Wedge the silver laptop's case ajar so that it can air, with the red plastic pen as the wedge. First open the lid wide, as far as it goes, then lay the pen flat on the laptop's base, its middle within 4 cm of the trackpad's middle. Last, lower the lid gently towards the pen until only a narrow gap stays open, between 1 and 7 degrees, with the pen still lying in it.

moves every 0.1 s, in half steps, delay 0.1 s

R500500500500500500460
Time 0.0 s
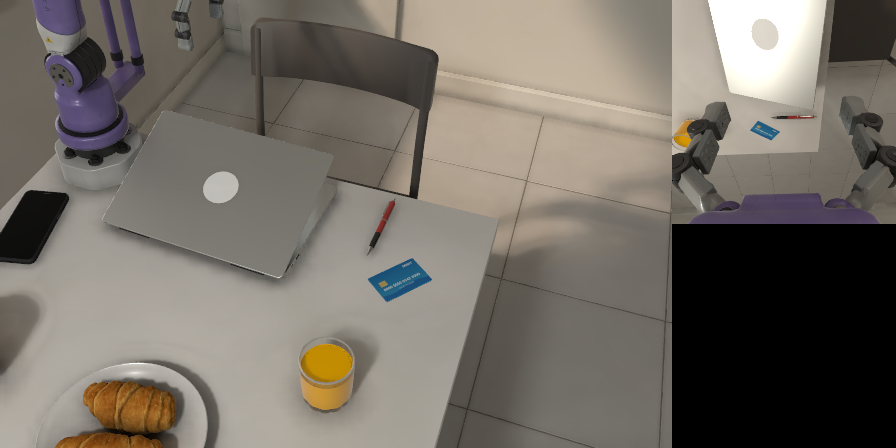C545 R453638483500600500533500594082

R509516500499498497460
R525538499496498494460
R538560500496496489500
R547576503495494487460
R553582506492494485460
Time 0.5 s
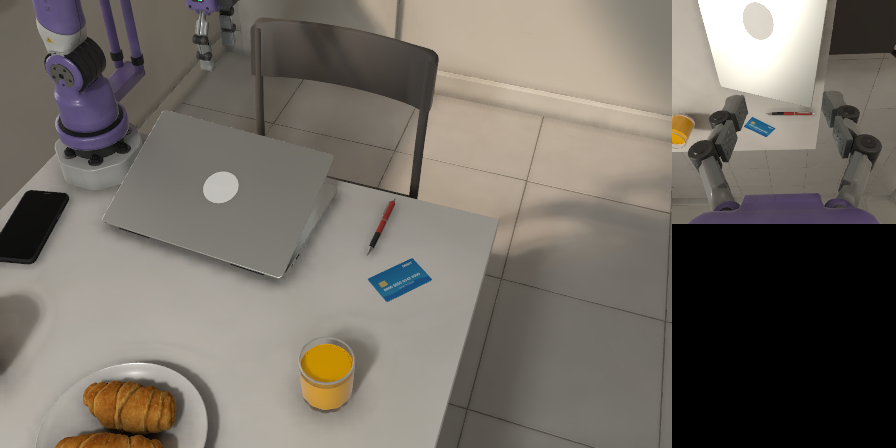C545 R460651483507600498530500595041

R556582509489494486460
R558578517483494489460
R560574522475492492460
R557566525470492494463
R551556527467494495500
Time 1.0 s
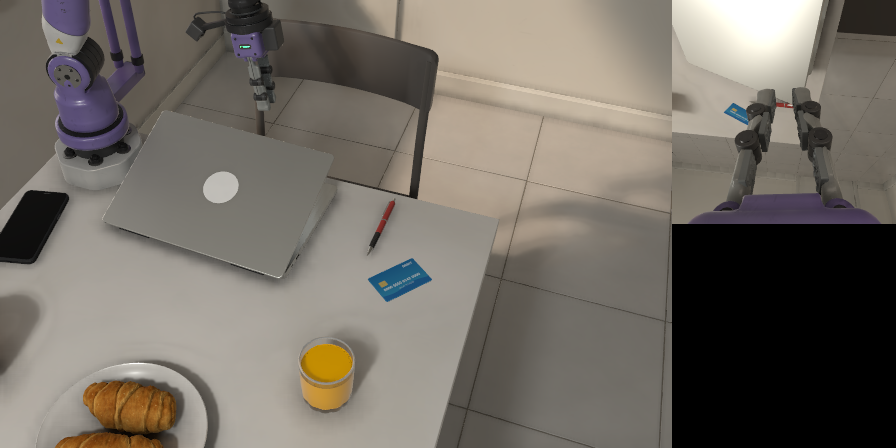C545 R476672488515597479525516596000

R544548528466494497500
R540544528465492499500
R536540526465492499500
R533538525466494497500
R527538522466496497500
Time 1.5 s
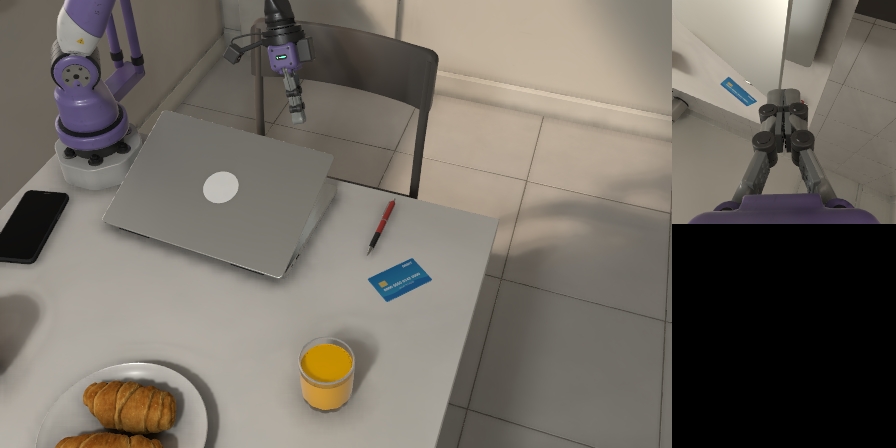C545 R487684495519585450520546586000

R524540518465496499500
R519540511467494500500
R515540505467494500500
R510538498467496500500
R504536491467496500500
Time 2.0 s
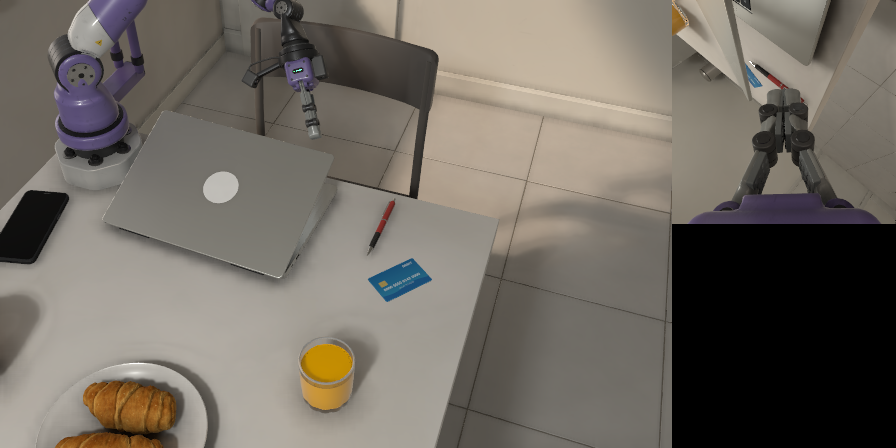C545 R492695497522564426517572567000

R501530485473498500500
R499520484479500501500
R499512488488498501500
R498504495496498500500
hold
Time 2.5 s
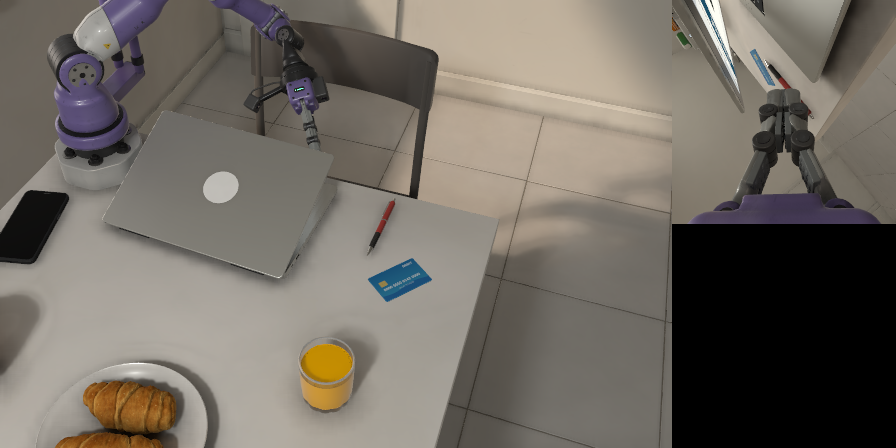C545 R492700494523551417515582555000

R500500500
hold
R496508489493502501500
R489520472484502501500
R482528456479502503500
R475530441476502504500
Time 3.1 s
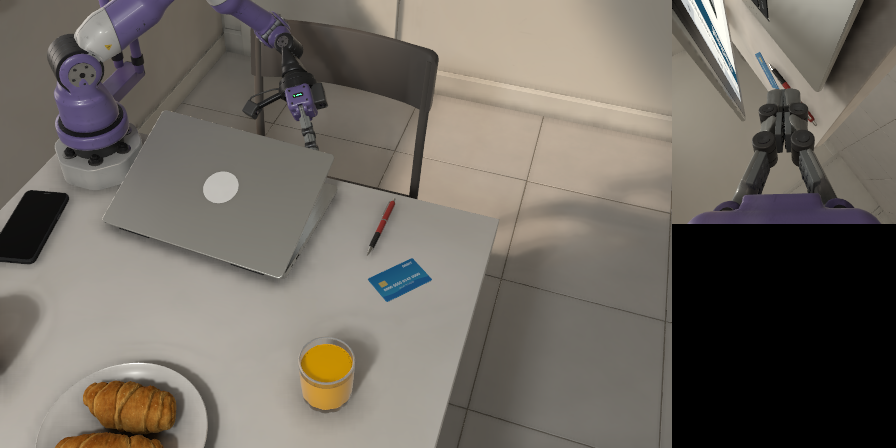C545 R490703490522544413515587548000

R476528439479502506500
R480524450490502506500
R484520464503500504500
R491518478513496500500
R494512488524494496500
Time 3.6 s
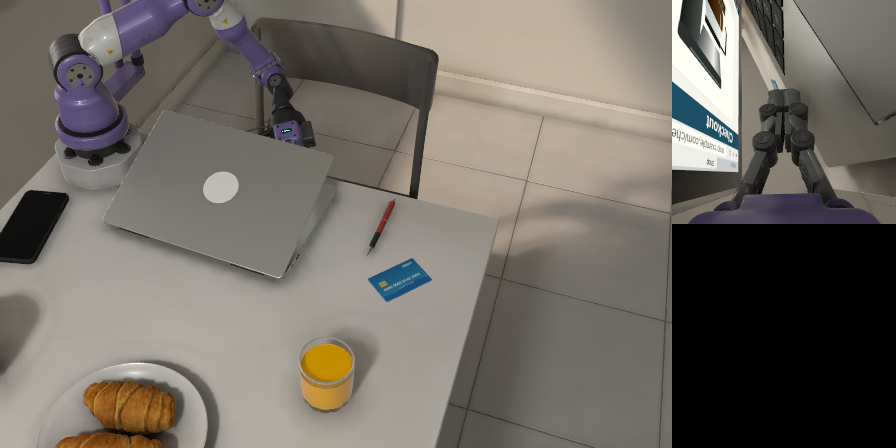C545 R485710477520537409512591539000

R495510491533494496500
R495510491537492498500
R495510491539492497500
R495510491540492495500
R495510491543492494500
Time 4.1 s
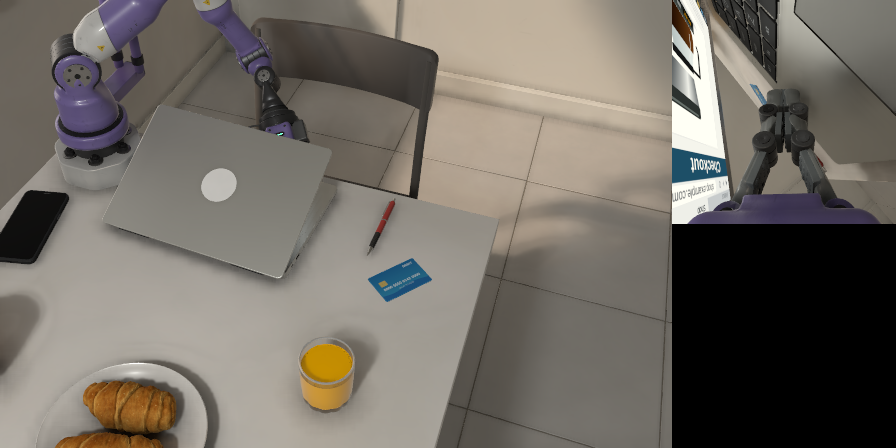C545 R484709476527559424514576564000

R495512493543492494500
R495512493543492494500
R495512493543492494500
R495512493543494494500
R496514494544496497500
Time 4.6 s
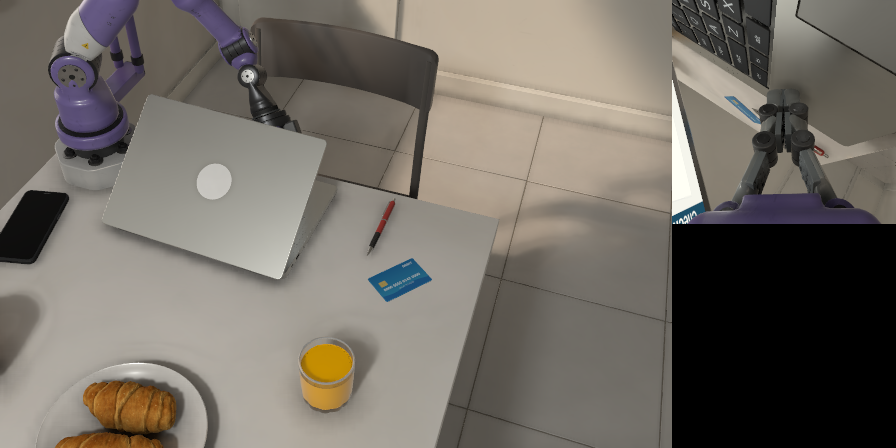C545 R484709474535578448516549586000

R496514494545496499500
R496514494546496502500
R498514495547498505500
R498514495545502508500
R498514495542502509500
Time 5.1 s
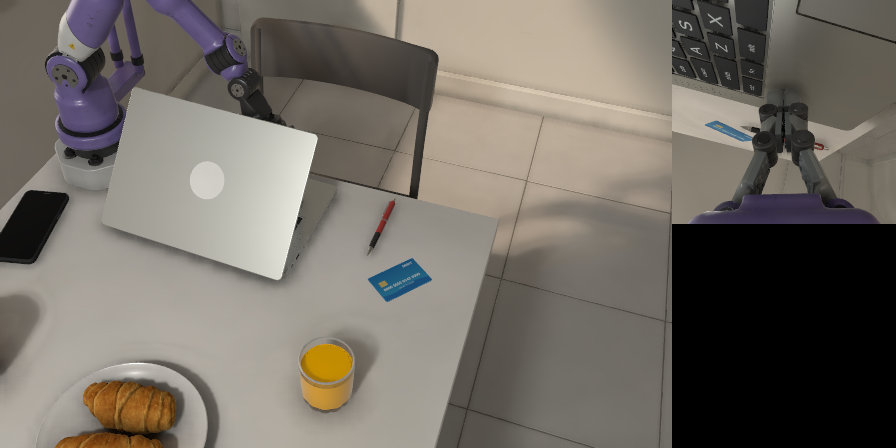C545 R484710473535591479517516597000

R498512495539504510500
R500512496536506513500
R500512496534506512500
R500512496535506510500
R499508497524512501500
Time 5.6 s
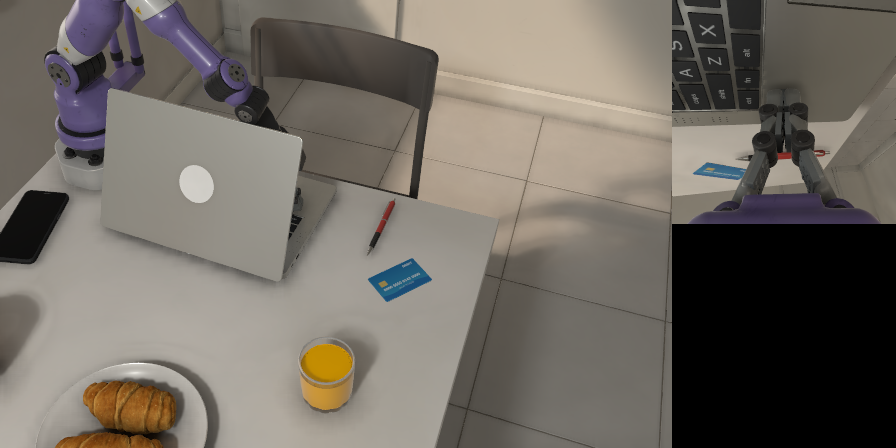C545 R484710472525596511521483596000

R499504502505518489500
R499500511496520480500
R504496520497518474500
R509496527499516470500
R510496529499516470500
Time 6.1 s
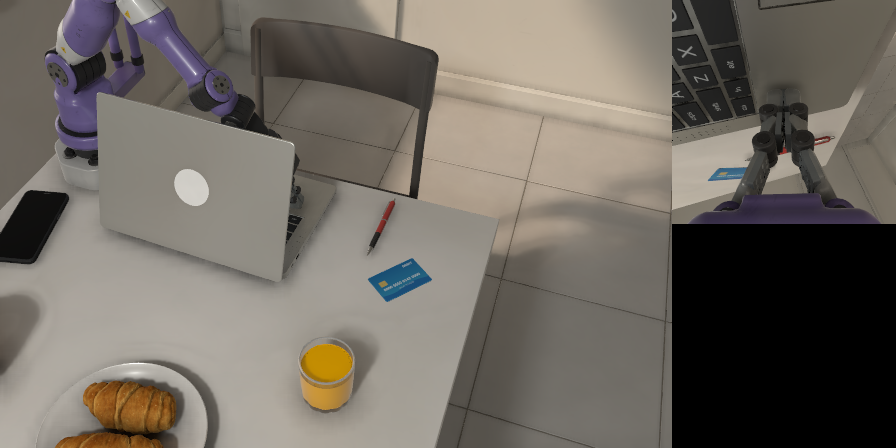C545 R484709474542590511533474591000

R507500526499516470500
R506502521499516470500
R503504512501516471500
R499508506502516472500
R499510502511512477500
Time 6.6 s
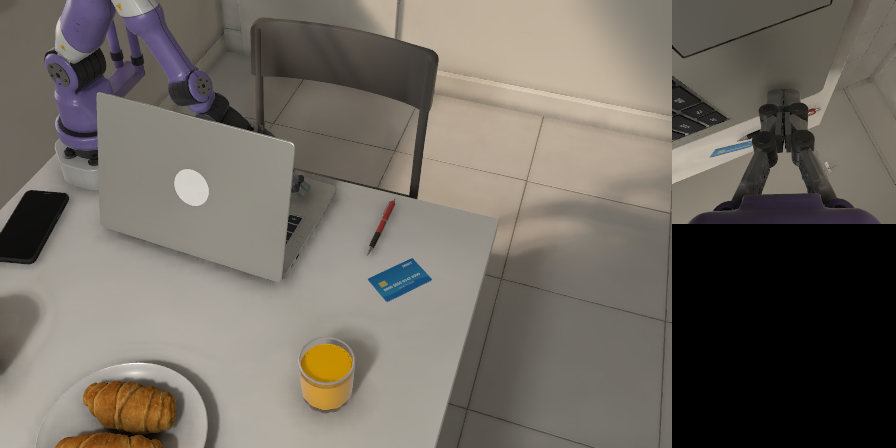C545 R486709480566575502538465585000

R501510498522502486500
R502510496529494492500
R502510496531488495500
R502510496530484499500
R503510495530482499500
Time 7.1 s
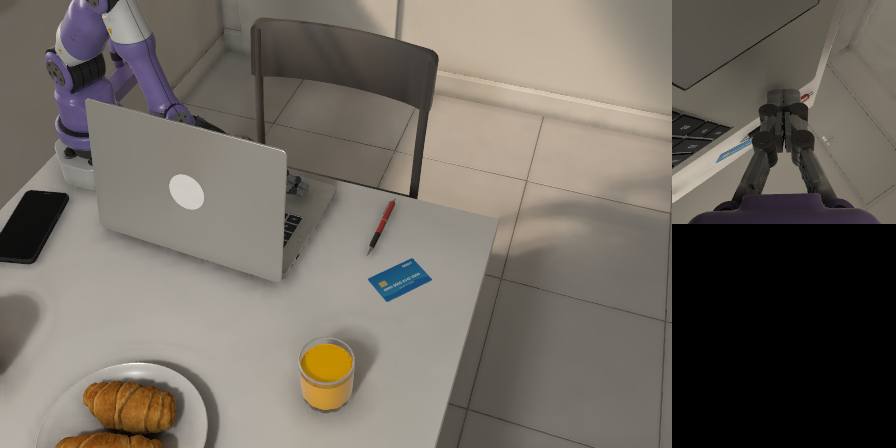C545 R485709479574564519531442575000

R503510495530482499500
R504510495529482501500
R504510497529484501500
R504510497530484499500
R502510496529484496500
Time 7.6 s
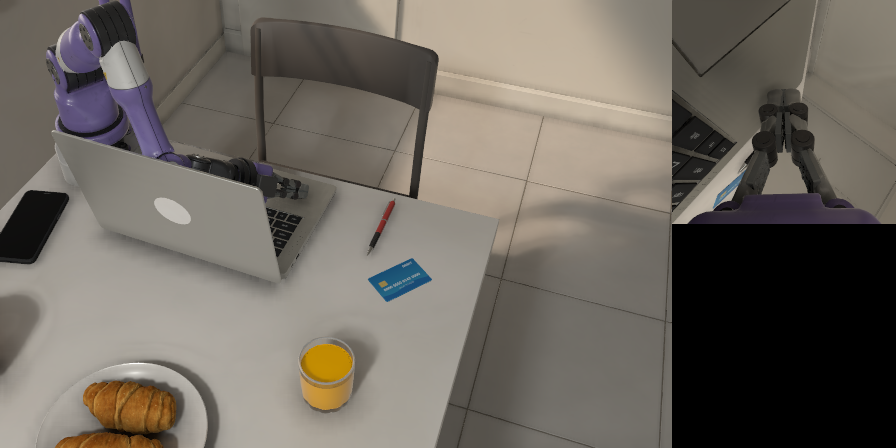C545 R485709478570553548519421559000

R502510496529486496500
R502510496525490499500
R501510498517492502500
R501510498508494502500
hold
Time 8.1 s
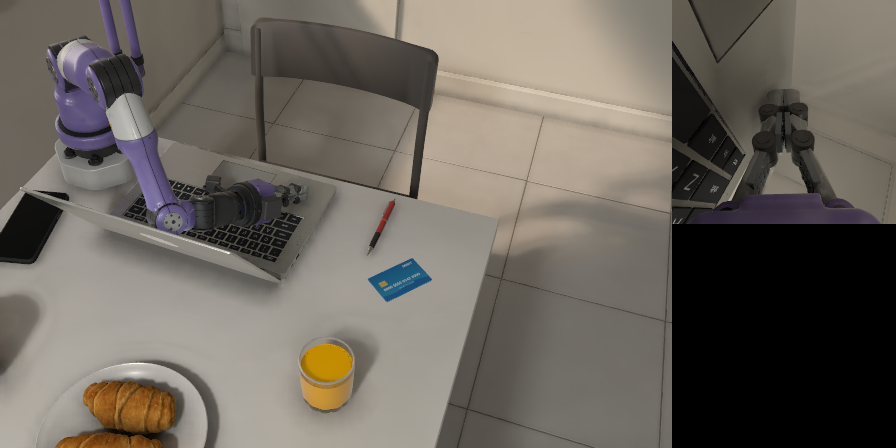C545 R485710477565538566511410541000

R500510500499500502500
hold
hold
R501500503492496503500
R500488504482492505500
R510476503473490505500
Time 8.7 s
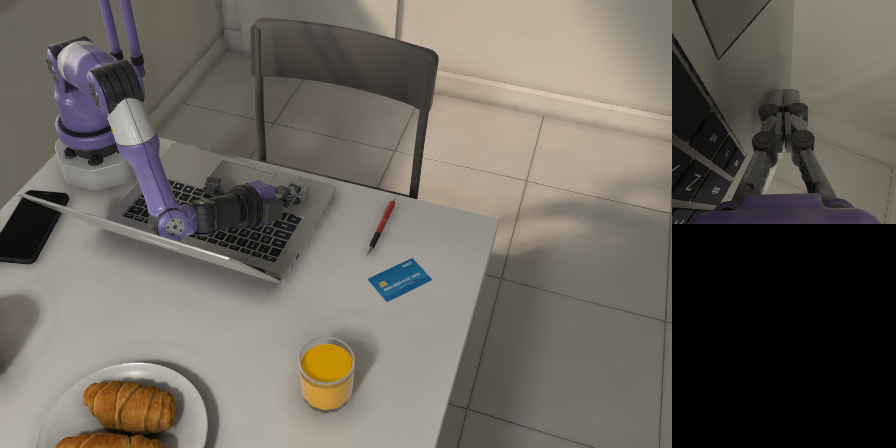C545 R485709478563540567511410543000

R522468495468490507500
R535474483466492510500
R540488473465496512500
R543498467466498510500
R542502465464500509500
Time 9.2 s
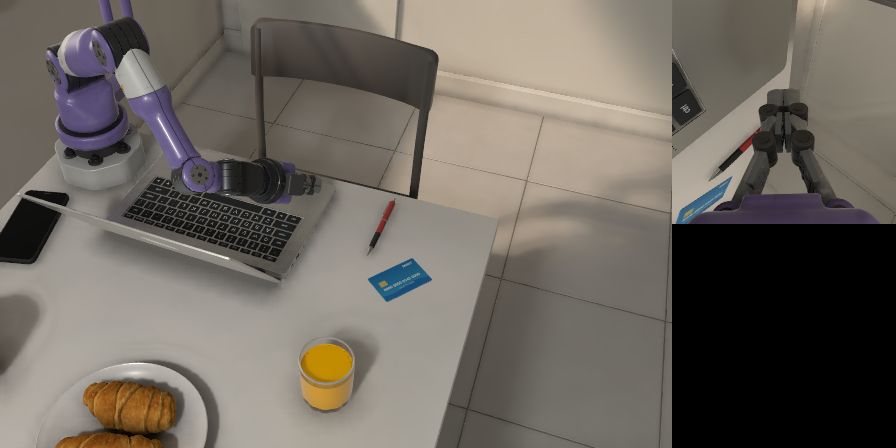C545 R493704474553564555514429569000

R542504463463502511500
R545504462465502512500
R545504462465502512500
R542502463463502511500
R542502463463502511500
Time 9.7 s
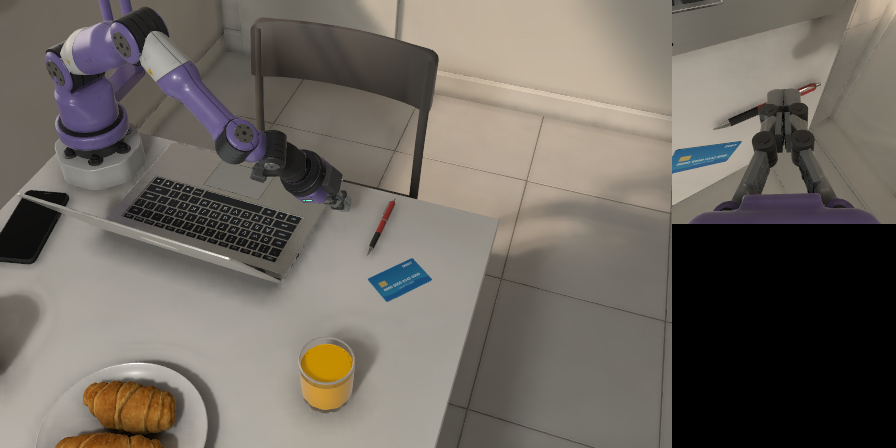C545 R506705464545584530521458588000

R542502463464502509500
R540500464464504509500
R540498464464504509500
R533498469469502509500
R524498478477502507500
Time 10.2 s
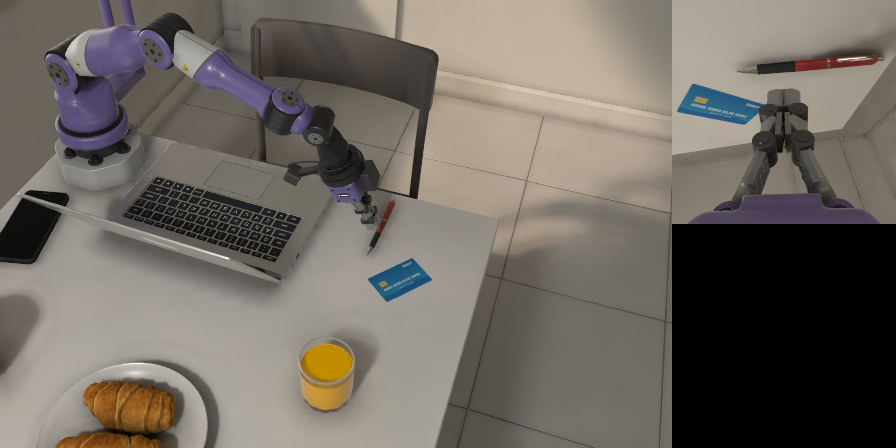C545 R517704454537593499526491596000

R513498486485502504500
R504500495
hold
hold
R500504500
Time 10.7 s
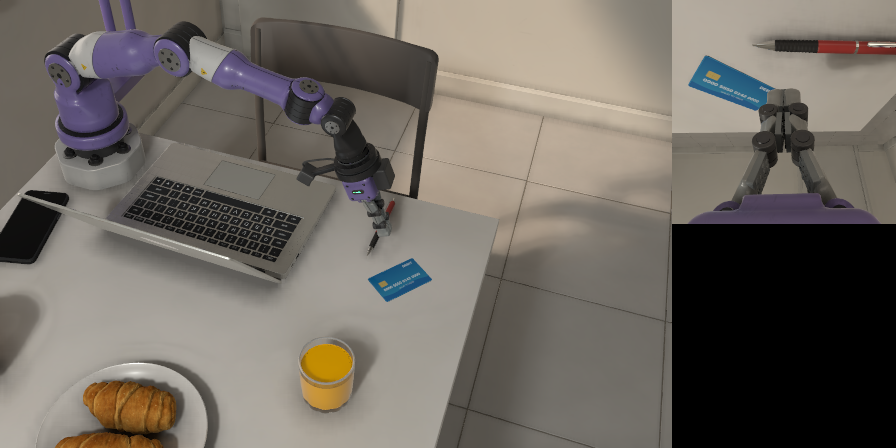C545 R519704452534593491527500596000

R500524500
R500544500
R500542500
R497530501500498500500
R487516505500488504500
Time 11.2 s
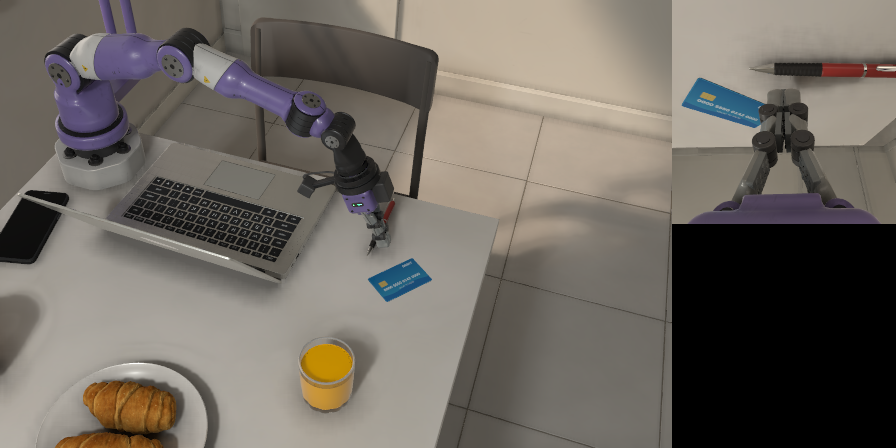C545 R519712452534593491527500596000

R474504512501478512500
R465500523502472514500
R459500534502468514500
R461500543502466514500
R468498547501466512500
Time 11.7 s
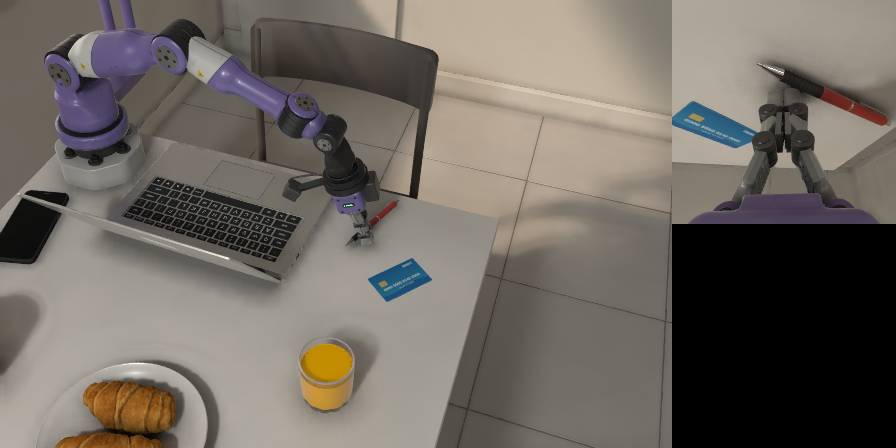C545 R511713458526597499503500600000

R485484535500466509500
R503468521498464508536
R520466527499464506500
R531474537500468504500
R523488527500480504500
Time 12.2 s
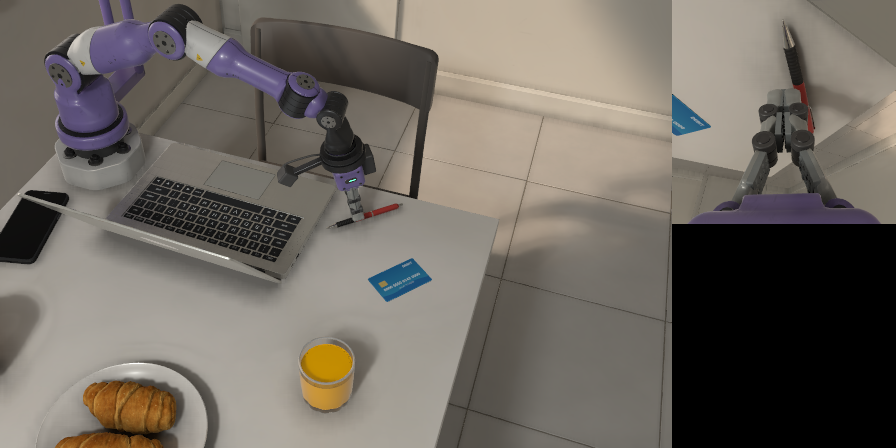C545 R511707467518598505470500595000

hold
R502500501
hold
hold
hold
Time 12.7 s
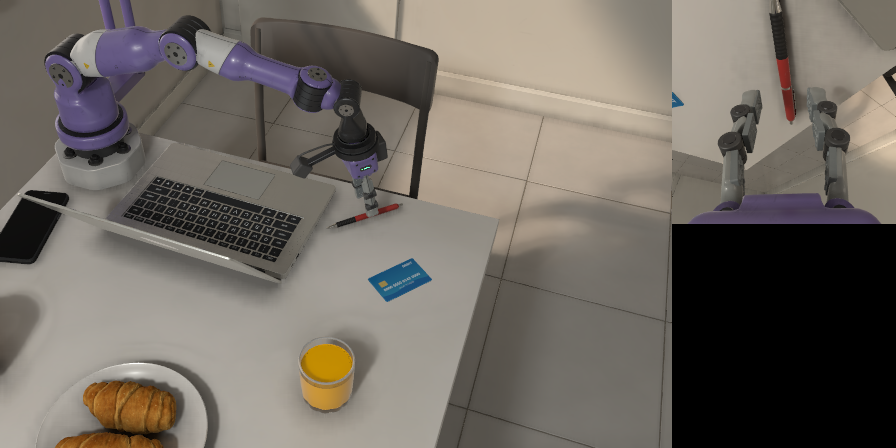C545 R513706469516599506465500593036

R498506499502496496500
R496514498503490493500
R496518500502490492500
R497520501501492494500
R498522499
R500522500
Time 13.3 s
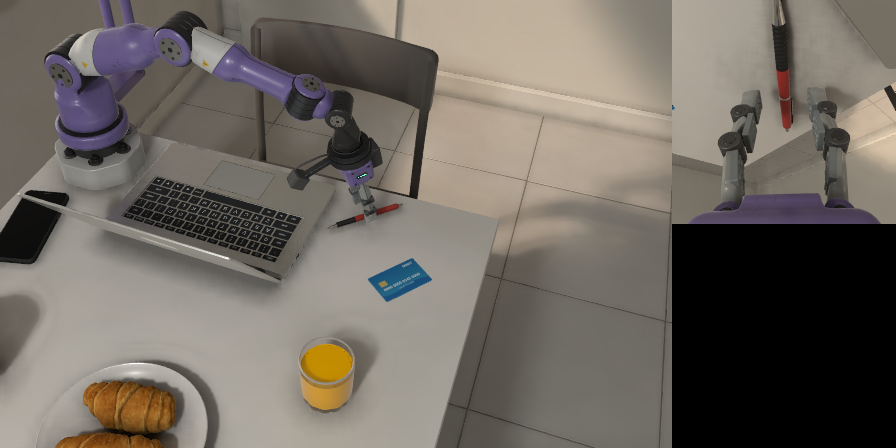C545 R512710469520598509458500591036

R500514500
hold
hold
R500500500500502500464
hold
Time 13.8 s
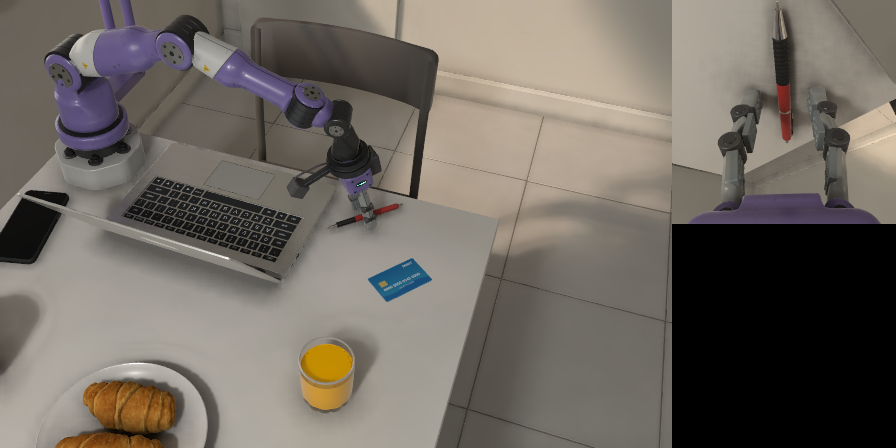C545 R512713469520597509458500591036

hold
hold
hold
hold
hold
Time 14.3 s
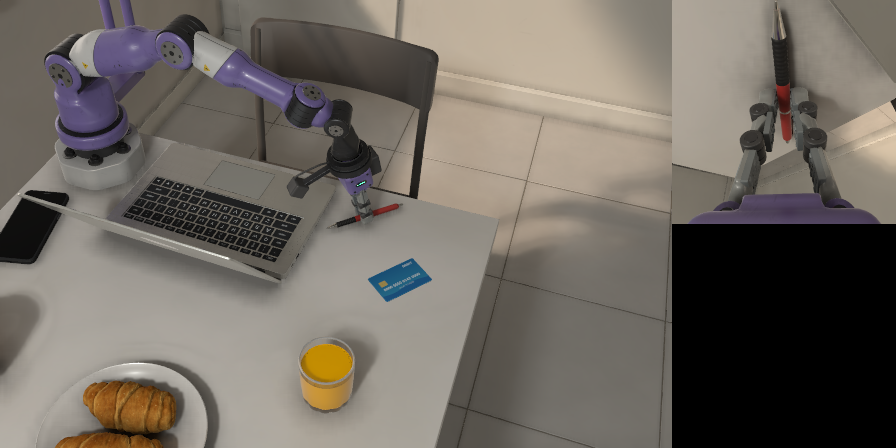C545 R512713469520597509459500591009

hold
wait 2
R494472504500504500500
R485448508500512500500
R464452518502522501500
R445468527501532503500
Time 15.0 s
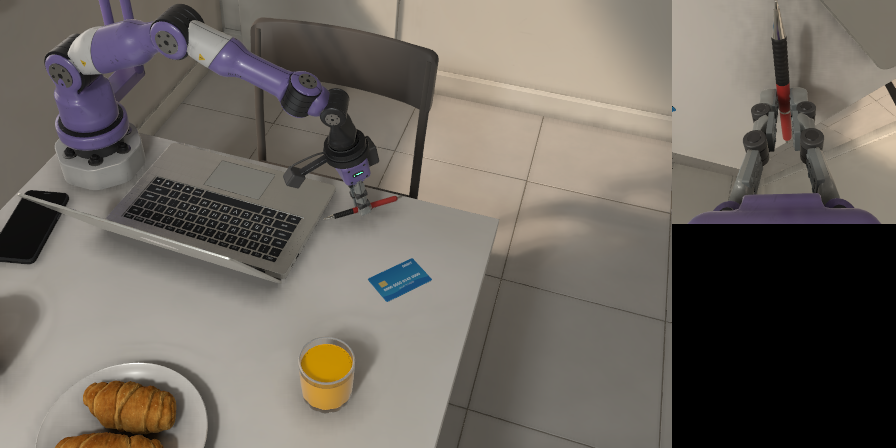C545 R509706471521597508465500594009

R431482533500536504500
R421494535503536504500
R415500537501536503500
R413502538501536503500
R407504537501538503500
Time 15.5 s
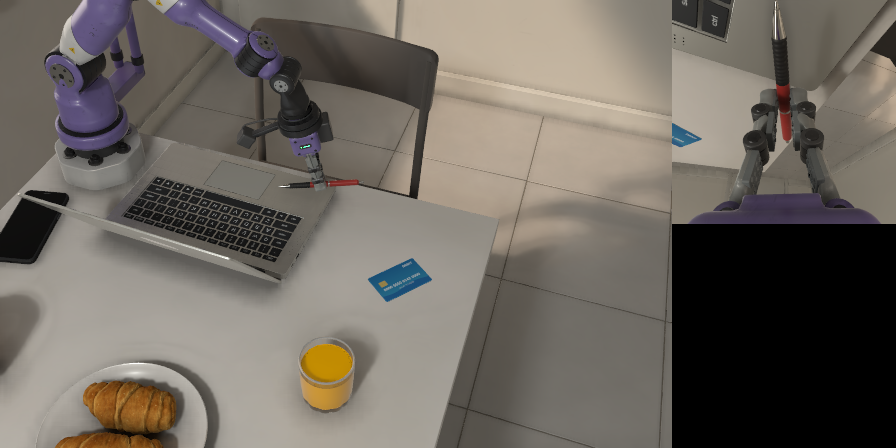C545 R491702479522598502494500600009

R404506538499538502500
R405508536499536502500
R406510532500532500500
R426510524500526500500
R447508517499520502500
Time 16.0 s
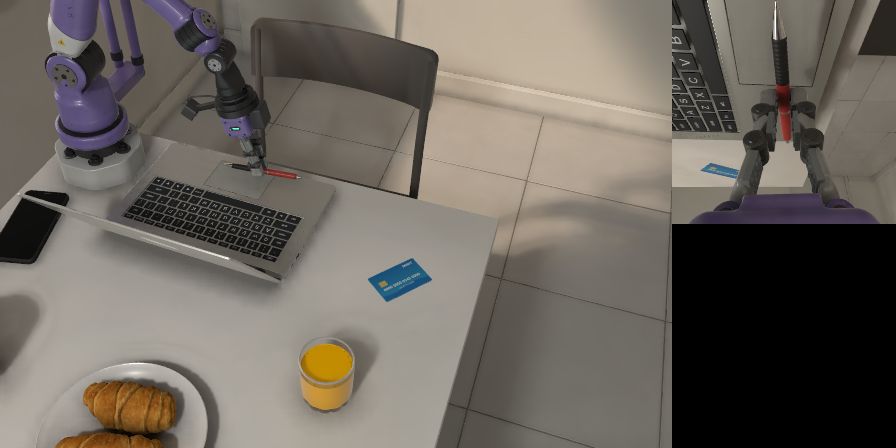C545 R466704489522597494528500596009

R471504508
R492502503
hold
hold
R500512500
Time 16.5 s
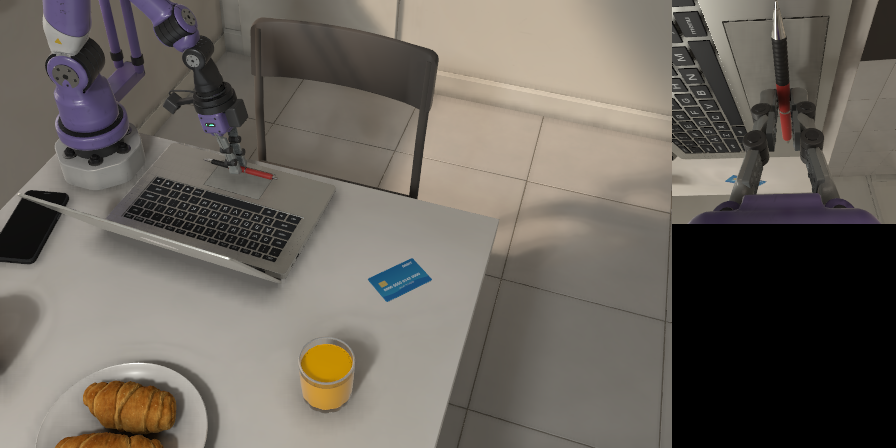C545 R458705491521597491536501593009

R498522499
R497518501
R500510500501502498519
hold
R500502500
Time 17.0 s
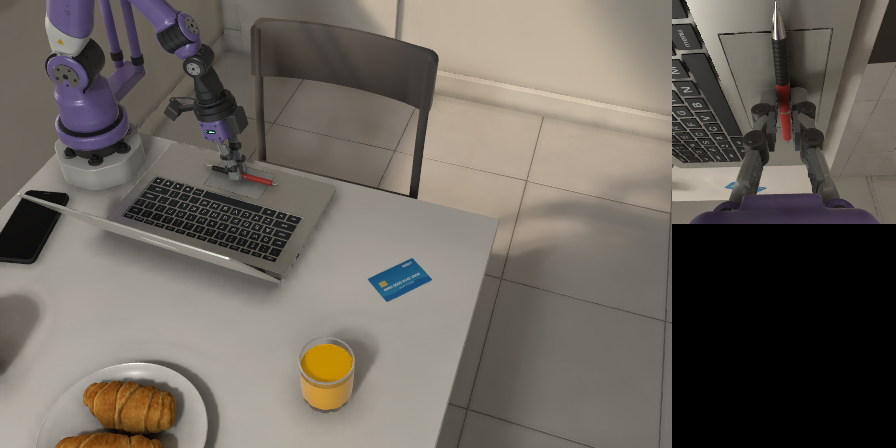C545 R458709491521597491537500593009

hold
hold
hold
hold
hold
R498474490
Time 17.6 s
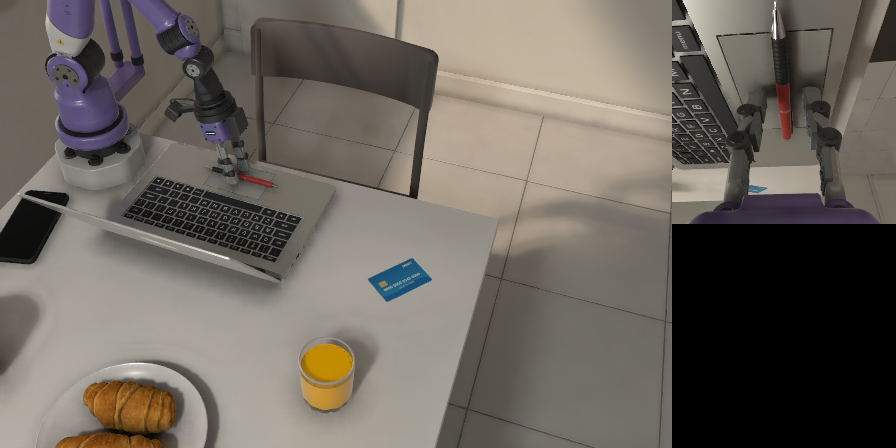C545 R458709491521597492537500593028

R498450477501500503535
R494440453500500504500
R488440432
R485442421498502504500
R482444418
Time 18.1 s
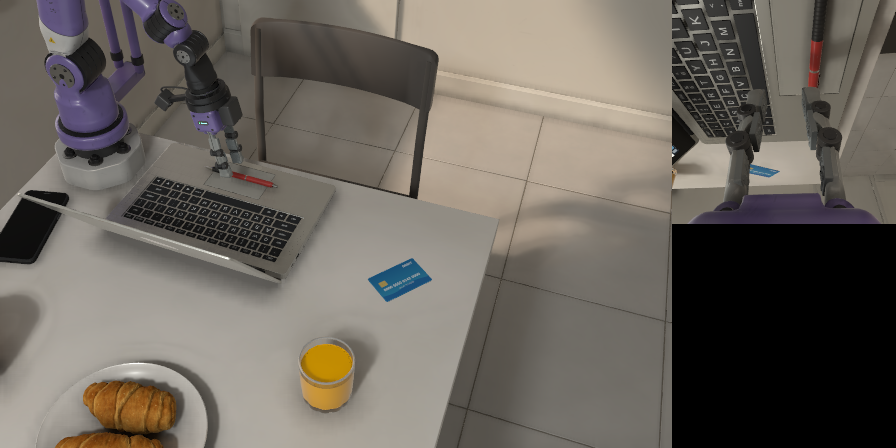C545 R456695479519598492537500593031

R478444416498502504500
R476444417498500504500
R473446418498500504500
R469448418
R466450419496500503500
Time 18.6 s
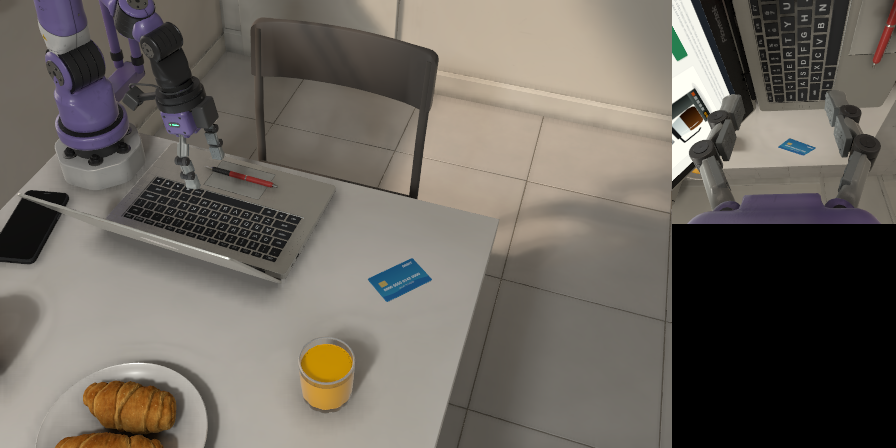C545 R450680457517598492537502593063

R466450419496500505500
R464452418
R460454418495500502500
R457460419494500504500
R458466422494500504500
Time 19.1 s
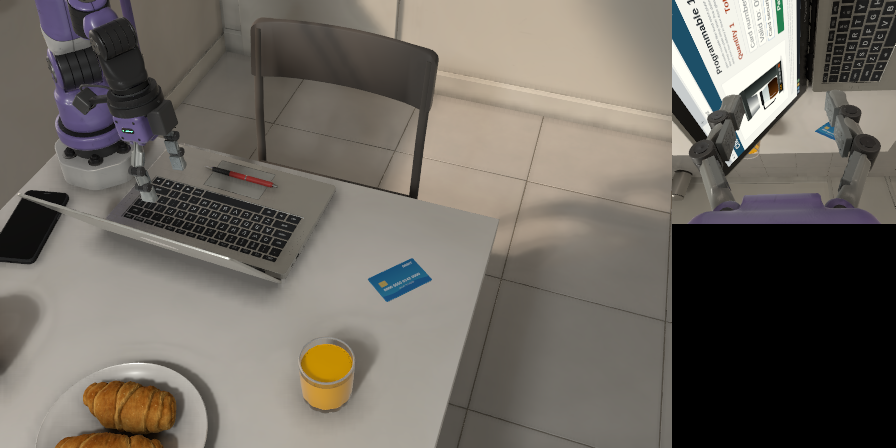C545 R439666435515598489537505593063

R463480433495500502500
R473494451495500502500
R484502474
R495502491
hold
